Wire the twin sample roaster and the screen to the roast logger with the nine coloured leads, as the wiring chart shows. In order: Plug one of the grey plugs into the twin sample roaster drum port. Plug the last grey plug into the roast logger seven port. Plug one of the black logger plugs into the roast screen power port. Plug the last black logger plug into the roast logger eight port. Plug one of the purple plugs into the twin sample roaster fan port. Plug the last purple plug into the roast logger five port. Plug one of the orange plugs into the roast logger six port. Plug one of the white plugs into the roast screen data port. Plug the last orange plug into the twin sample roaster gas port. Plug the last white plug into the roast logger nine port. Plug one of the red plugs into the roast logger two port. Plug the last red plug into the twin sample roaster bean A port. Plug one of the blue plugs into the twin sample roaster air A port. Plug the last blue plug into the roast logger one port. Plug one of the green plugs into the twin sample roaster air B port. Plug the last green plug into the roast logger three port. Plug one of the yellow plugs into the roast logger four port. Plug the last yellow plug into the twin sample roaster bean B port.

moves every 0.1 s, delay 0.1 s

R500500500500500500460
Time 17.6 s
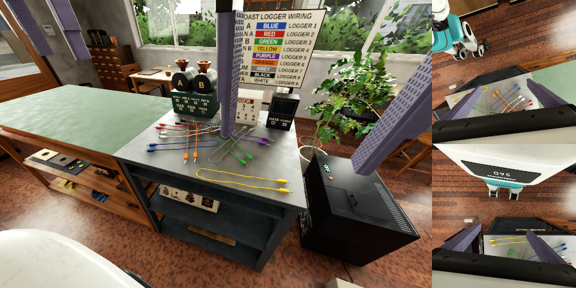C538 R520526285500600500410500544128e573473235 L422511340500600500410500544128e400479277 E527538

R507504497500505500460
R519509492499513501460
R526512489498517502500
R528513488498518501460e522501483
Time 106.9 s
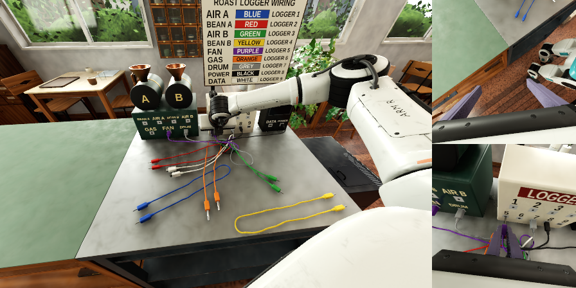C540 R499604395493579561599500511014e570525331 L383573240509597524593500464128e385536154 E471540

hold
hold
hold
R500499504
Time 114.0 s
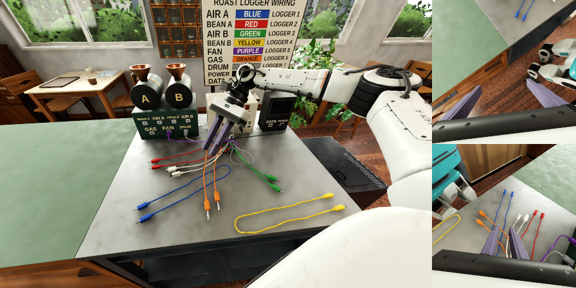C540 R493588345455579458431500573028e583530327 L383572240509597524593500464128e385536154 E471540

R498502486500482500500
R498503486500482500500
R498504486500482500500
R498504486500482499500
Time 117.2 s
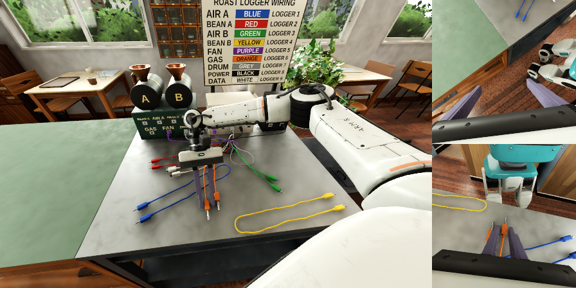C540 R493612312513579440402500479025e554539333 L383572240509597524593500464128e385536155 E471540

R500500500500500500500
hold
hold
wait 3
R500488503500502500500
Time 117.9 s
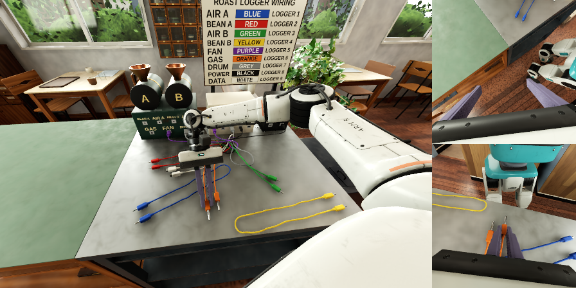C540 R493612311513579440402500479014e554539333 L383572240510597524593500464128e385536155 E471540

R500477506500506500500
R500475508500511500500
R501478509500515500500
R502480509500517500500
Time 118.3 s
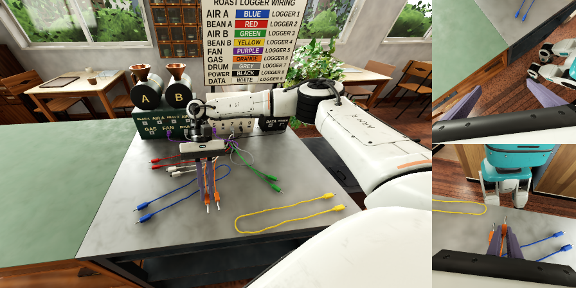C540 R493605314507579439401500488014e559536333 L383572240510597524593500464128e385536155 E471540

R502482509499518500500
R502484509499518500500
R502485509500518500500
R503487510500518500500
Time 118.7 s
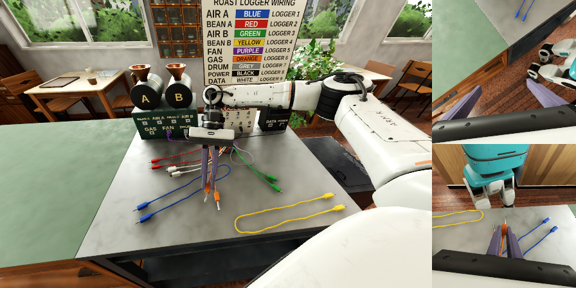C540 R494597318490579439401500516014e570533332 L383572240510597524593500464128e385536155 E471540

R503489511500518500500e523492493
R503491512500517500500
R503493513500517500500
R503494514499518500500
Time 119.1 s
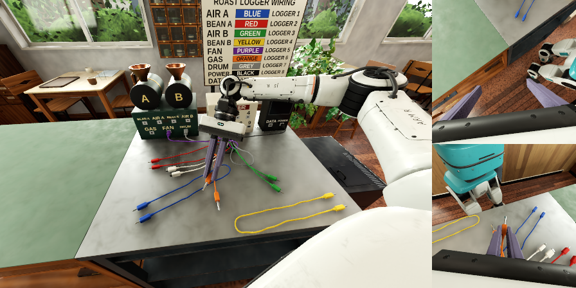C540 R495591323474579444409500542014e580530328 L383572240510597524593500464128e385536155 E471540

R504495515500518500500
R504495515500518500500
R504496515500518500500
R504497515500517500500
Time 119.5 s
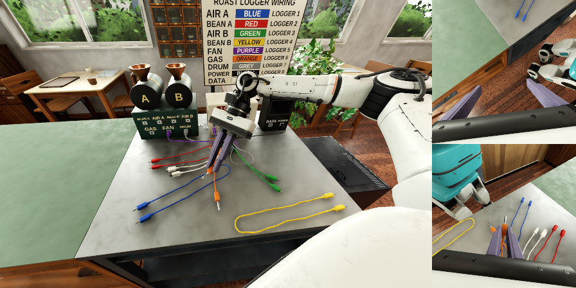C540 R497589329460579453424500566014e590530325 L383572240510597524593500464128e385536155 E471540

R504497515500517500500
R504497516500518500500
R504498517500518500500
R504499516500517500500
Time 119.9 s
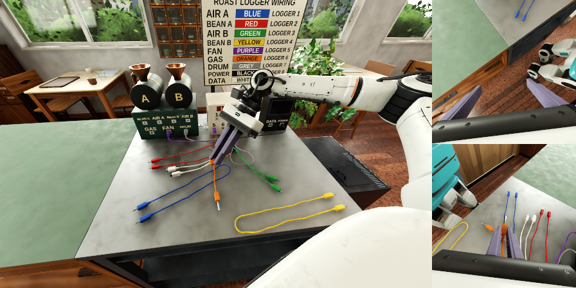C540 R499588336448579466445500584014e598531320 L383572240510597524593500464128e385536155 E471540

R504499516500518500500
R504499517500518500500
R504499517500518500500e512497490
R504499517501518500500
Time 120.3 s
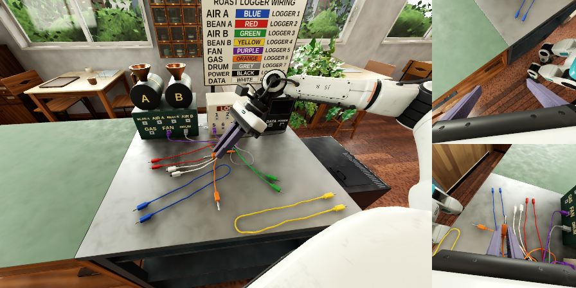C540 R500587344441579481470500595014e603532316 L383572240510597524593500464128e385536155 E471540

R504499517501517500500
R505500518500517500500
R505500518500518500500
R504500517500518500500
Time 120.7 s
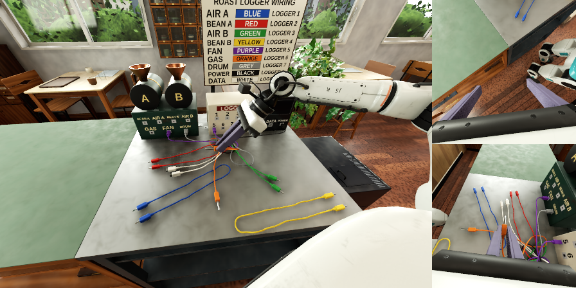C540 R502587351438579498497500600014e607531312 L383572240510597524593500464128e385536155 E471540

R504501517500518500500
R504501517500518500500
R504500517500518500500
R504500517500518500500
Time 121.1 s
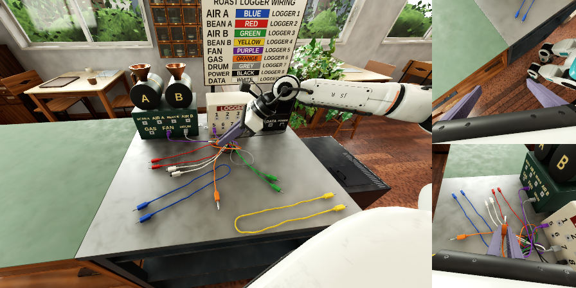C540 R504587359440579515525500597014e609531311 L383572240510597524593500464128e385536155 E471540

R505501517500518500500
R505502517500518500500
R504503517500518500500
R503503517500518499500
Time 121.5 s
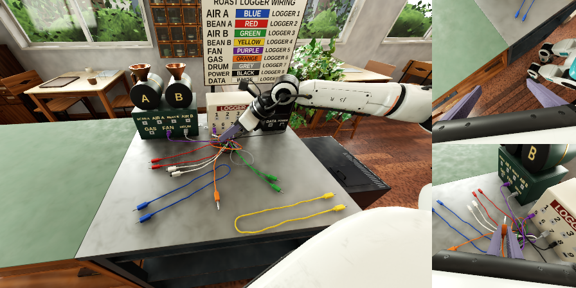C540 R506587367446579531550500586014e609531311 L383572240509597524593500464128e385536155 E471540

R504503516500518499500e492493507
R504503516500518500500e491492507
R504503516501518501500
R504504516501518500500
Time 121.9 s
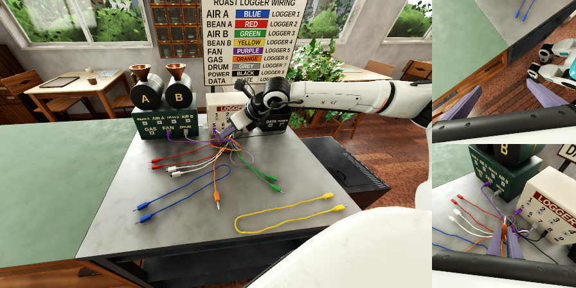C540 R508589374457579544572500569014e605529314 L383572240509597524593500464128e385536155 E471540

R503505516500518500500
R503506515500518500500
R503509514500518500500
R502511514500518500500
